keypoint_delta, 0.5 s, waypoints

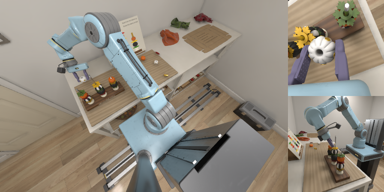R -397 479 362, 17 84 -52, -95 0 -32, 41. Camera 702, 0 89 46, 100 0 0

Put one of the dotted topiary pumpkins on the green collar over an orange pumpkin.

R497476469477500486490500505
